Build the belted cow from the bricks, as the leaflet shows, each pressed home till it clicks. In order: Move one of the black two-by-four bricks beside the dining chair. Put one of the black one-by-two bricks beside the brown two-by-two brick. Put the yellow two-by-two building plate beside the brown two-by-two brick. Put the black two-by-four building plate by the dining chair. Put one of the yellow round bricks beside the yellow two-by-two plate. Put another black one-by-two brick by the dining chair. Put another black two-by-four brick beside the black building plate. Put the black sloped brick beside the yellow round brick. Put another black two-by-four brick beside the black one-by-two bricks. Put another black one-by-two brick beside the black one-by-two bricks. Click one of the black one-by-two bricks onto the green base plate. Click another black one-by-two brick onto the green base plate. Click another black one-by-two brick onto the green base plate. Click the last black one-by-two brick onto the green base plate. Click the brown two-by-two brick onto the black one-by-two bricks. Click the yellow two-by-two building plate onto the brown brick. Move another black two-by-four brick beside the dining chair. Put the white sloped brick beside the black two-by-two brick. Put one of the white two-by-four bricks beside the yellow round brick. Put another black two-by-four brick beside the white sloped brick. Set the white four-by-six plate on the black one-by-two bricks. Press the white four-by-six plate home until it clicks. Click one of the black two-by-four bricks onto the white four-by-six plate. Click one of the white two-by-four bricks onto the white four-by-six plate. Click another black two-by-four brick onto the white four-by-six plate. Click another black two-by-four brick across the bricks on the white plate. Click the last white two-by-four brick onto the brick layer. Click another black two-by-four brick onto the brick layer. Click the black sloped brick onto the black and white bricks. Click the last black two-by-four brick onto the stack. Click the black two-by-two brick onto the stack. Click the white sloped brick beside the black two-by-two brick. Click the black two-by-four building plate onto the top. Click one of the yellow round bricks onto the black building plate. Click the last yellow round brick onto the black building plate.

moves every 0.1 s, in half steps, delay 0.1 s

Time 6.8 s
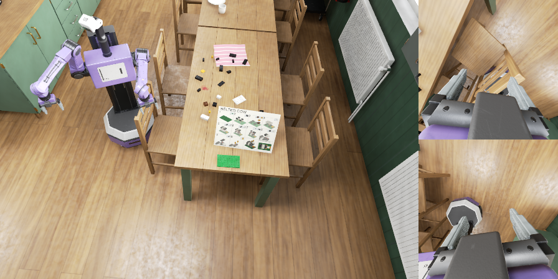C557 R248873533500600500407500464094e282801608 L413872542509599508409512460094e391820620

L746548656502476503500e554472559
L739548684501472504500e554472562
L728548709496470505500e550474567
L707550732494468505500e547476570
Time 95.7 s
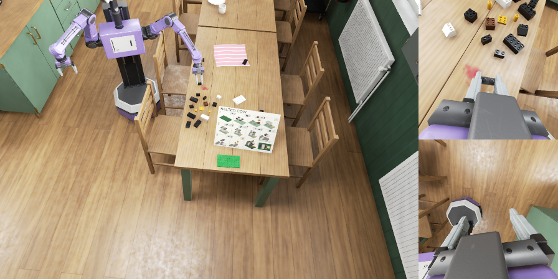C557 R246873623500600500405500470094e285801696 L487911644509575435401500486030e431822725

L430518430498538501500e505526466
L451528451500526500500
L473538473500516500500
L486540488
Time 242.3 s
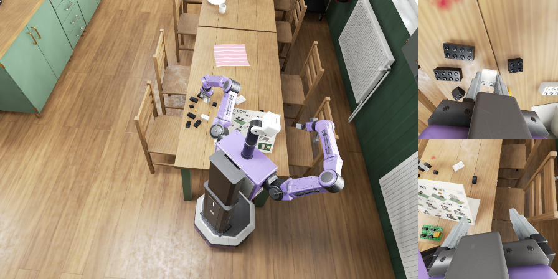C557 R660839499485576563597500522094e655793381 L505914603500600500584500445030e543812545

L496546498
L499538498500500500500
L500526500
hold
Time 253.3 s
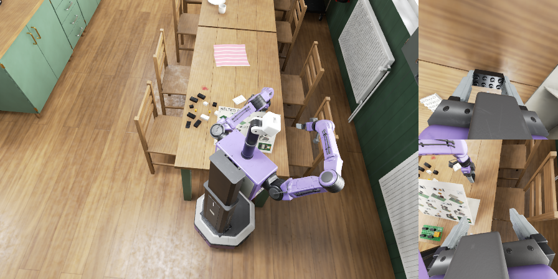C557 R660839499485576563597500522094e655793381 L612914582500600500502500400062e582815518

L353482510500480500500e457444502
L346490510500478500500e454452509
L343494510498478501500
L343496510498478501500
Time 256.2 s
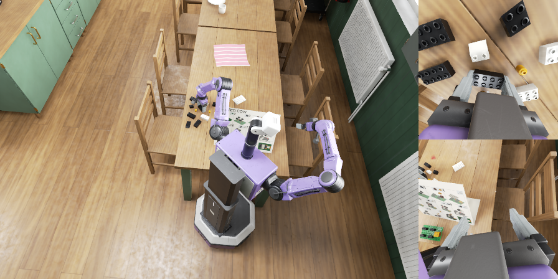C557 R660839499485576563597500522094e655793381 L497921590500600500556500417062e530805543

L500500500500500500513
hold
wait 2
L500494500
L500472500
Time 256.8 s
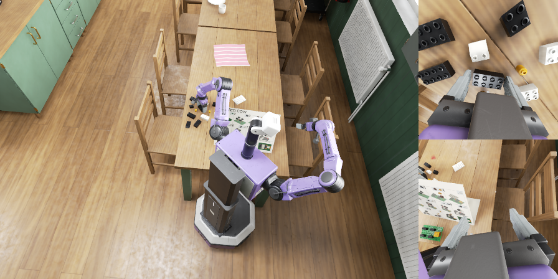C557 R660839499485576563597500522094e655793381 L497921590500600500556500417075e530805543

L506446501500500500508e522476479
L531430512e540470473
L564428522
L598450534
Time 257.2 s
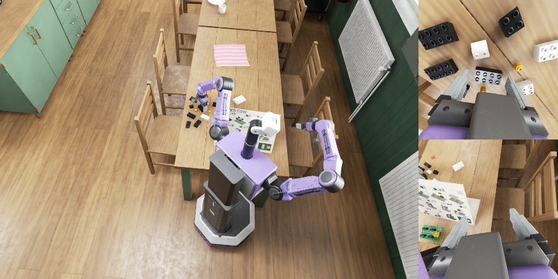C557 R660839499485576563597500522094e655793381 L498915591500600500556500417083e533802540

L619474543498498501500
L631492549
L635500551e569526499
L637502550e566530498
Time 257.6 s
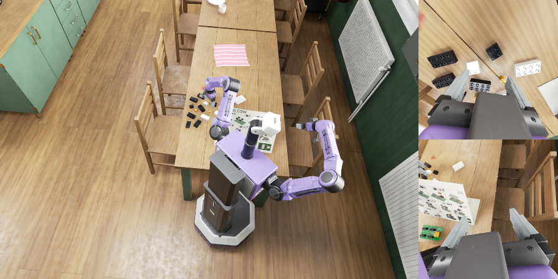C557 R660839499485576563597500522094e655793381 L514909596500600500556500417083e543801538

L639502549e563534501
L639502549e556536501
L639502549e552540503
L639504549
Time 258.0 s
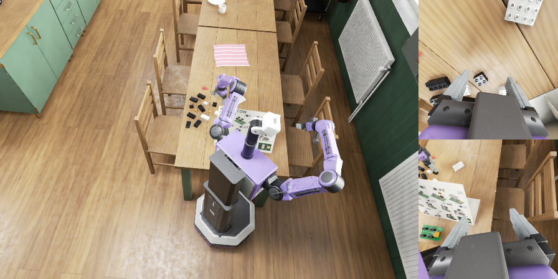C557 R660839499485576563597500522094e655793381 L538909605499600500556500417083e555808538

L639504549
L639504549
L633504548
L615510541
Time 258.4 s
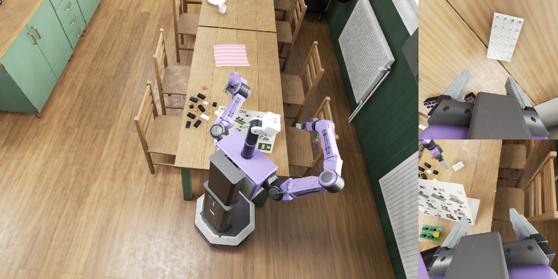C557 R660839499485576563597500522094e655793381 L557910612499600500556500417083e560814539

L589516533
L556514521
hold
L510502503
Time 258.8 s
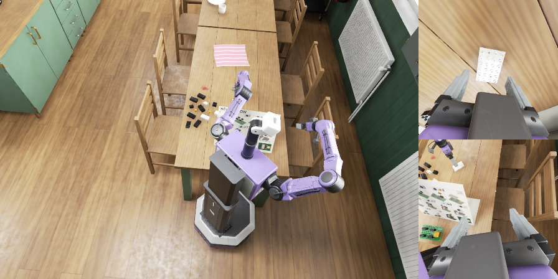C557 R660840499485576563597500522094e655793381 L573912618499600500556500417083e563823542

hold
hold
L500500500
L500504500
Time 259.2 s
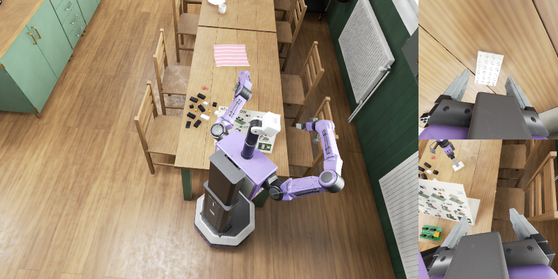C557 R660839499485576563597500522094e655793381 L574912618500600500556500417083e563823542

L500524500500498500500
L498546501500498500495e508530507
L497560500
L498560501500498500500
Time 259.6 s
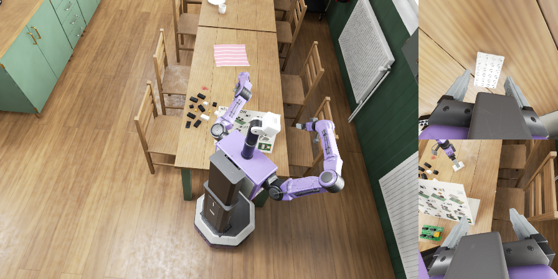C557 R660839499485576563597500522094e655793381 L573917618500600500557500418078e564827543

L500542500
hold
hold
hold
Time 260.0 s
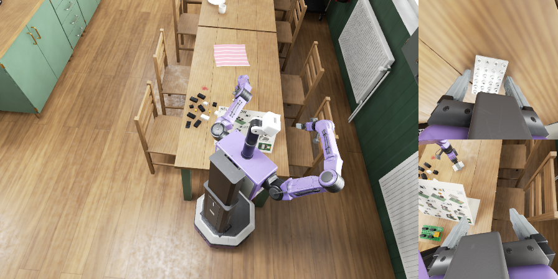C557 R660839499485576563597500522094e655793381 L573922618500600500558500418078e564830544

hold
L500500500500500500460
L500500500500500500460
L500500500500500500460
L500500500500500500490
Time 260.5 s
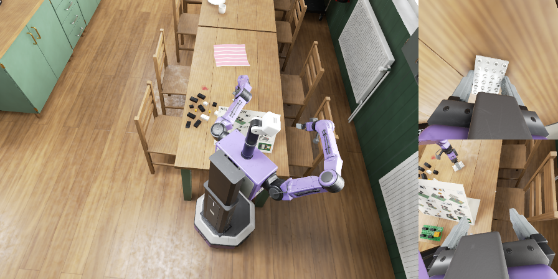C557 R660839499485576563597500522094e655793381 L573922618500600500558500418063e564830544

L498484501500500500490
L497458500500500500490
L489426498502498499500
L476396495500496500500
L462378493500492500500e485422474
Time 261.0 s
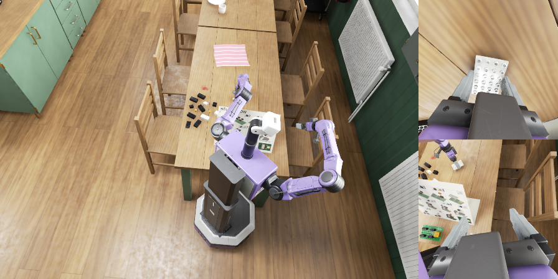C557 R660840499485576563597500522094e655793381 L573918618500600500558500418063e564827543

L451370491500490500500e480420470
L444368492500488500500e477422470
L441368491498488501500e470426470
L440366490498488501500e467432472
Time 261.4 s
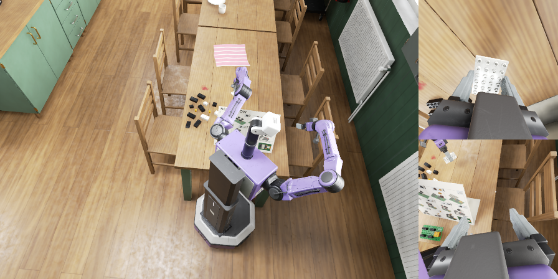C557 R660840499485576563597500522094e655793381 L567899617500600501562500421063e561814538

L440368490498488501500e464438472
L438368491498488501500e461444474
L438368491500488500500e461448474
L438368491500488500500
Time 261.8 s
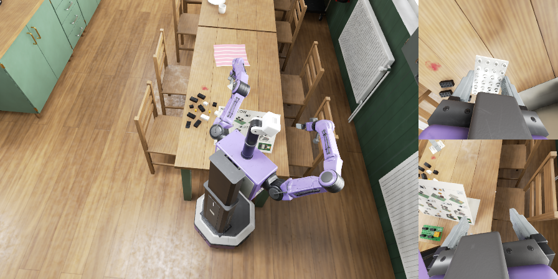C557 R660839499485576563597500522094e655793381 L556876616500600500567500426063e554802533

L440368490500488500500
L440368490498488501500
L440370490498488501500
L444378492498490501500
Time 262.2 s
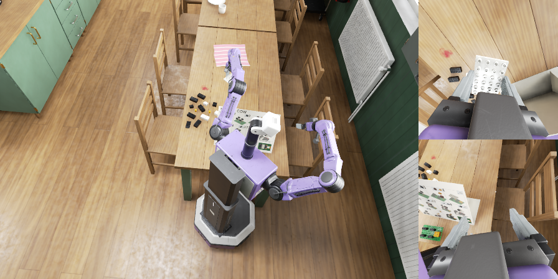C557 R660839499485576563597500522094e655793381 L547855614500600500572500430063e547795530

L450394493500490500500
L462420493
L476452495
hold
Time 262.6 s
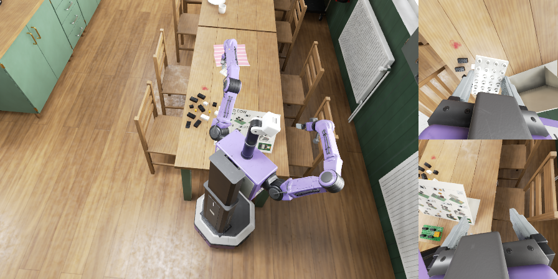C557 R660839499485576563597500522094e655793381 L540840613500600500575500434063e541793530

hold
hold
hold
L500500500 B497500498
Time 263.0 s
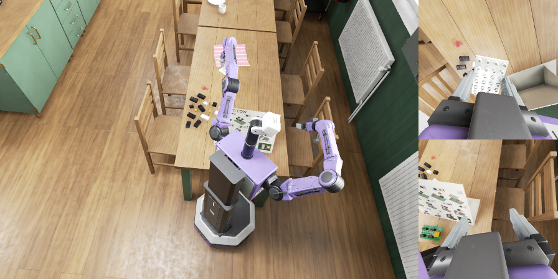C557 R660839499485576563597500522094e655793381 L539837613500600500575500434063e540793529

B486500491
B472500482
B457500479
L493492490 B446500477
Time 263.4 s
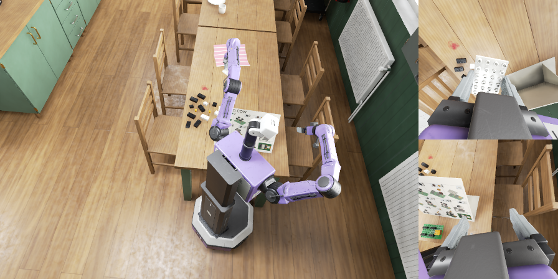C557 R659840489489576563599501517094e649793373 L545838610499600500571500430063e541793527

R492494493 B438500470
L497500500 B436500465
B438500464
B444500465
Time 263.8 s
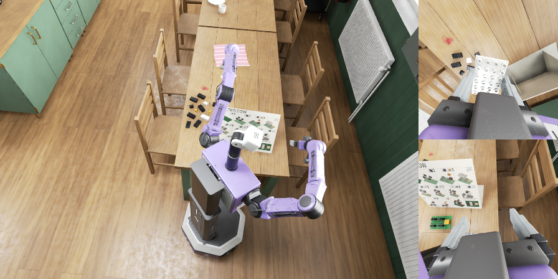C557 R644839462495576565600500507094e625793350 L542837594500600500564500423063e532793513

B453500471
B466499479
R508504507 L505504504 B478498496
R504504509 B489498507
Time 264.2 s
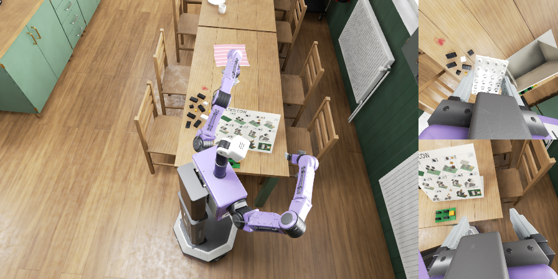C557 R634839441502576565600500497094e601793330 L546837582500600501556500417063e527793503

B492498503
B492498487
B486499475
R503500490 L505494494 B481499466
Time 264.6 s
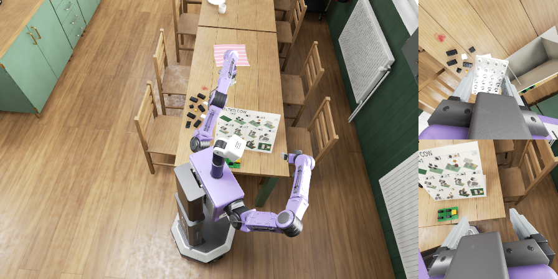C557 R630839439502576564600500496094e595793326 L543838581500600500555500417063e522793499

B475499459
L497498500 B470500453
R497498500 B464500445
L500498497 B459501439
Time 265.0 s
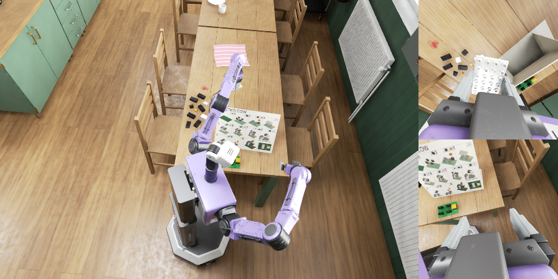C557 R624840422509576564599500486094e581793316 L552838572500600500547500412063e523793495

B455502433
B451503426
B447503423
L498500501 B443504419
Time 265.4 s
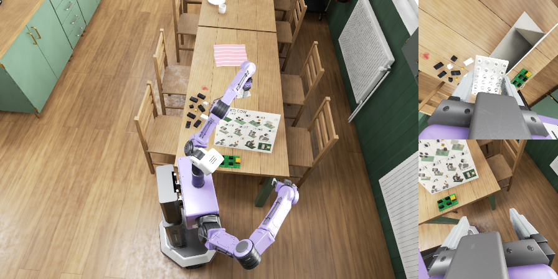C557 R608840390522576561594500466094e540793294 L568837551500600500528500404063e523793481

R496498501 B440504415
L500500500 B438505411
B437505410
B435506408
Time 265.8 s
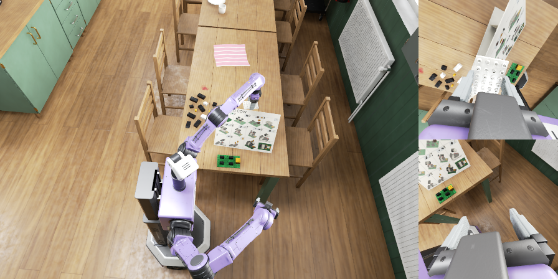C557 R579839358536576554583500445094e491794281 L579837524500600500504500400063e519793467

B434506408
B434507407
B434507409
B434507411
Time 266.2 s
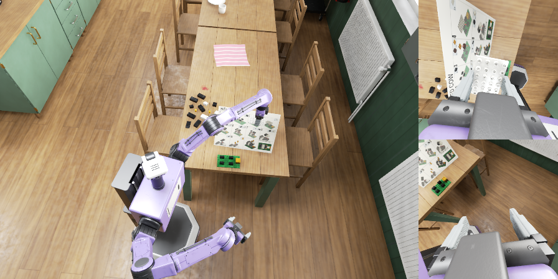C557 R547839335547576545569500427094e450794279 L585837496500600500481500402063e514793456

B435506415
B437506417
B440506420
B442505423
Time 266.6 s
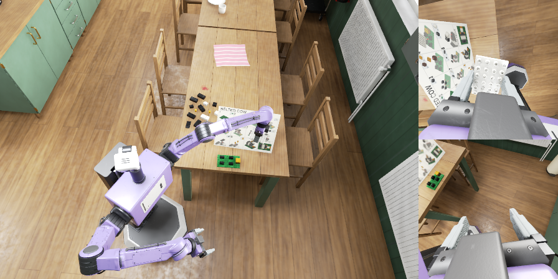C557 R505839319557576532549500413094e397794289 L582837466500600500458500409063e504793444

L501500502 B445505428
B448504433
B452504436
B456504443
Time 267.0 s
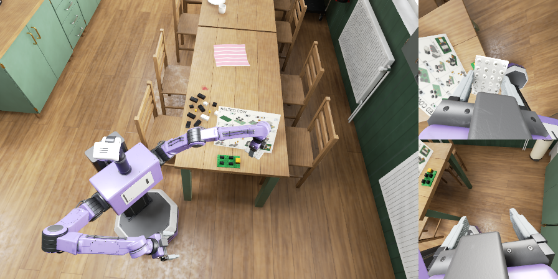C557 R468839314562576519529500404094e355794308 L575837442500600500440500420063e493793436

B460503448
R504502499 L503502500 B465503456
L501502502 B470502463
B476502470
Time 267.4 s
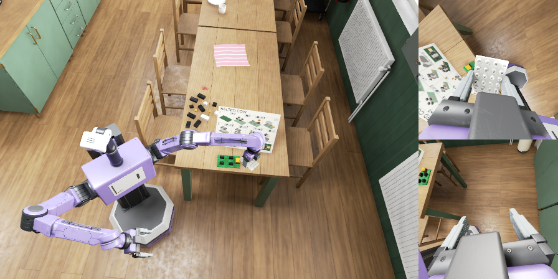C557 R441839315564576509514500401094e328794328 L566837425500600500428500431063e484793432

L501502502 B481502479
R503500500 B487502484
R503500500 L502502503 B492501491
R503500500
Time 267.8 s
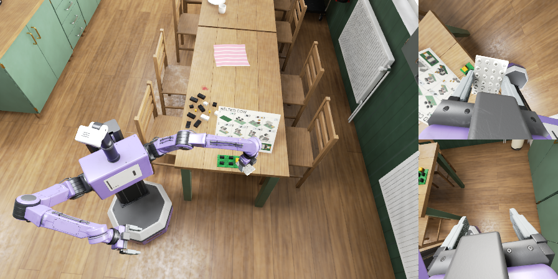C557 R430839317565576505508500400094e315793339 L561837420500600500424500435063e479793431

L503502500
hold
hold
hold
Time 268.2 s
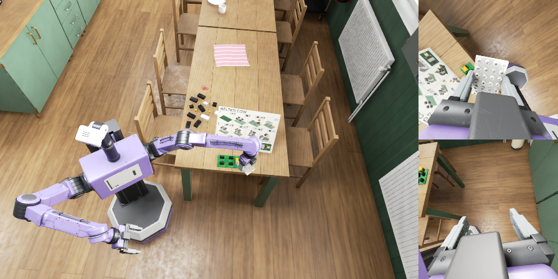C557 R431839318564576505508500400094e315793340 L562838421500600500424500435063e479793432

hold
hold
hold
hold
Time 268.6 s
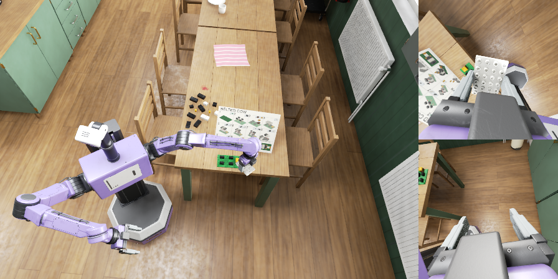C557 R430839318565576505507500400094e315793340 L562838420500600500424500436063e479793431

hold
B500500500
B498500504
B493500514
B487500529
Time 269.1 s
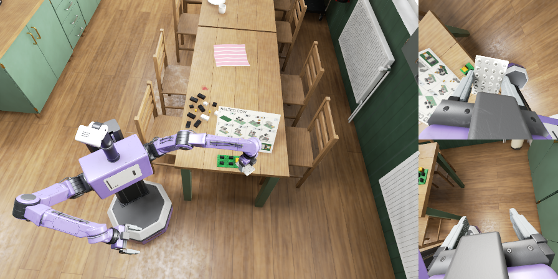C557 R430840318565576505508500400094e315793340 L561838420500600500424500435063e479793432

R499498506 L498498507 B480499546
B474498560
R502498506 L500500510 B469498571
R501498504 B466497581
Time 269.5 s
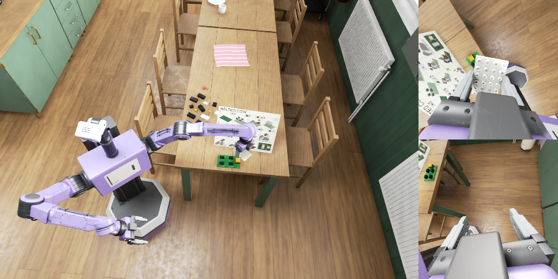C557 R438840332564576512518500402094e319793341 L557838448500600500431500427063e474793447

R501498502 L498498504 B462496588
L498498504 B460495592
B459495590
B460495587
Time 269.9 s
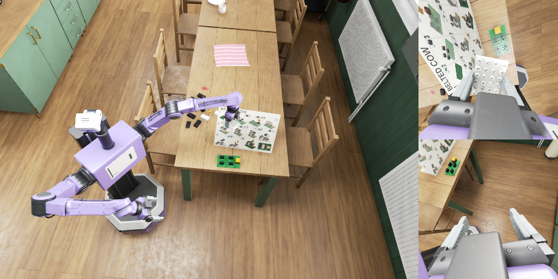C557 R451839365558576528543500410094e335793344 L536838509500600500452500412063e455793489

B462495581
L499498496 B465496575
B468496565
L502500496 B473497554
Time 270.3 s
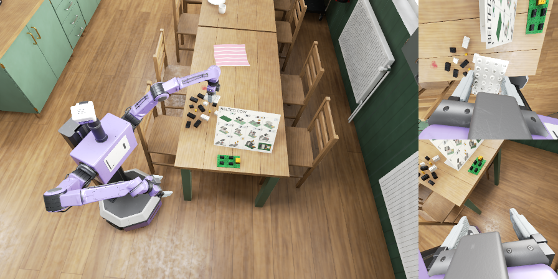C557 R455839392552576539560500420094e344793348 L510838549500600500470500405063e437793511

L502500496 B478497541
R499502496 L502500493 B485498527
L504500492 B492498514
R501502492 L506500491 B501498503
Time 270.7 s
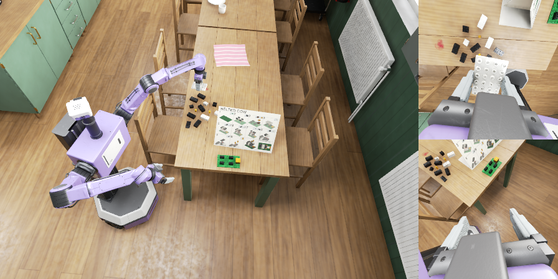C557 R454839408547576544568500427094e350793352 L491838570501600500481500402063e421793526

B515498496
B531498492
B545498493
B555498493
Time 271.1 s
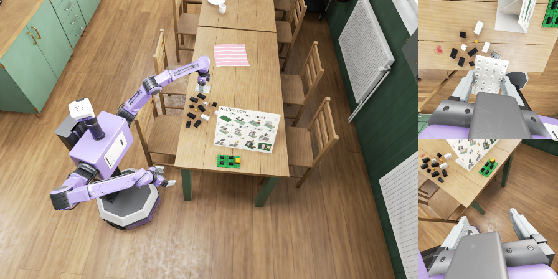C557 R458839401549576543566500425094e352793350 L501837562501600500478500402063e427793522

B560498491
B560499490
B554499492
R496498501 L496496501 B544499494
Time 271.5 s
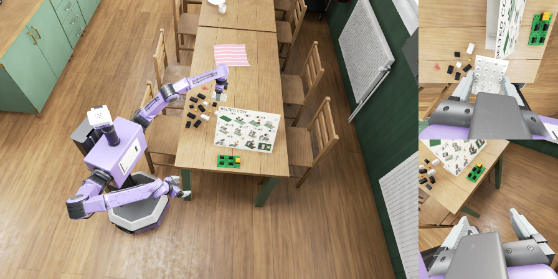C557 R480840388550576541563500423094e370793341 L529838547500600500474500403063e451793511

B529500497
B513500503
hold
hold
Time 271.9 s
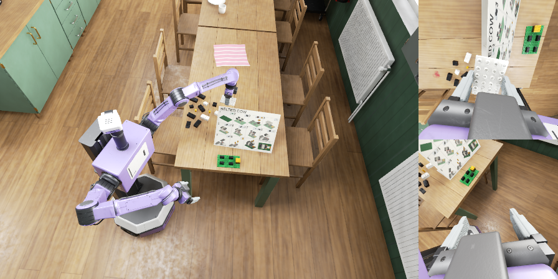C557 R490840382550576541563501422094e380793336 L540838541500600500473500404063e465793504

hold
hold
hold
hold
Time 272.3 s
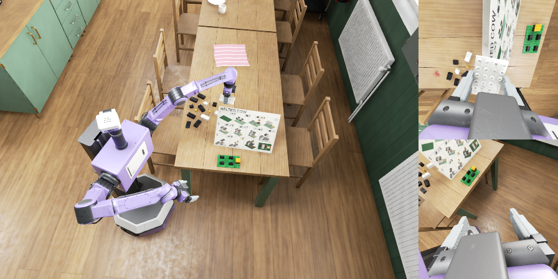C557 R488840383550576541562500422094e380793336 L539838541500600500473500404063e464793505

hold
hold
hold
hold
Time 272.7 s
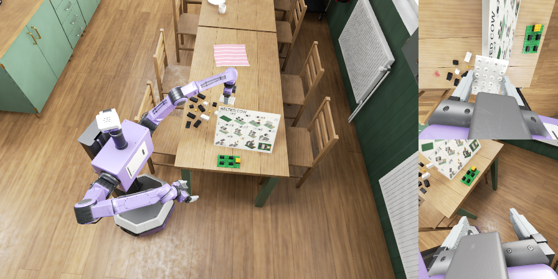C557 R488839383551576540562500422094e380793336 L539837542500600500473500404063e464793504

hold
hold
L500498483500498500500
L503504460500496500500
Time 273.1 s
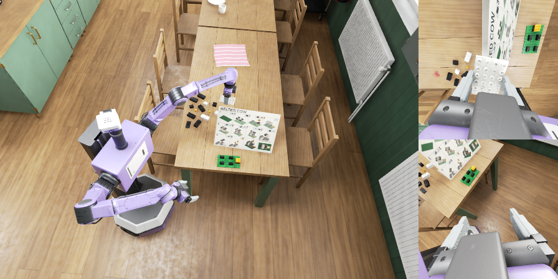C557 R488839383551576540562500422094e380793336 L539838541500600500473500404063e464793504

L505528434500494500500
L506560414500492500500
L507586402500490500500
L506598398500490500500
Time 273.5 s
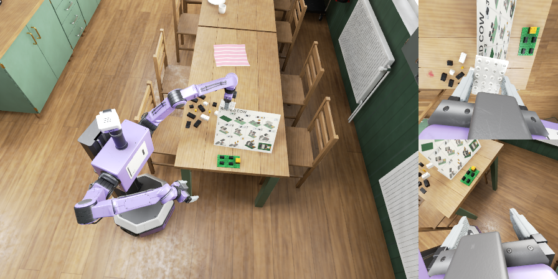C557 R488839383551576540562500422094e380793336 L540844530500600500477500403063e463791496

L508602397500490500500e503510420
L508604397500490500500e507518422
L507604395500490500500e507522425
L507604395500490500500e509526431
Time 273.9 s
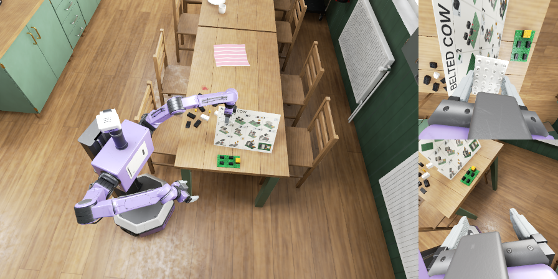C557 R488839383551576540562500422094e380793336 L541860514500600500482500402063e463793484

L507604395500490500500e509530436
L508604397498490501500e512534439
L507604395498490501500e513538440
L508604397499490498500e513542443
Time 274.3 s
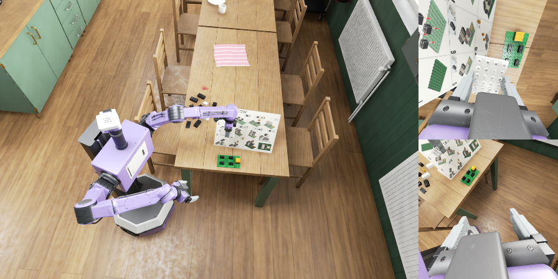C557 R488839383551576540562500422094e380793336 L542877497500600500488500401063e465798474

L507604395499490498500e514546445
L506604398499490498500e513548448
L505598406500490500500e515550454
L505594419500492500500e516550461
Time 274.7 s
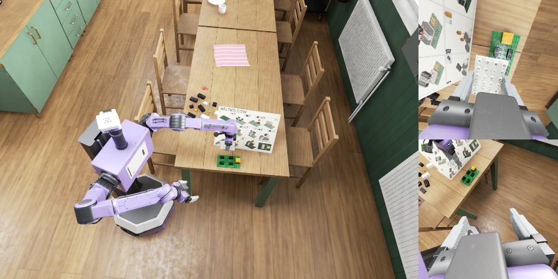C557 R488839383551576540562500422094e380793336 L543891483500600500493500400063e467804467

L504586442
L503580463
L501574482499498498500
L500566493
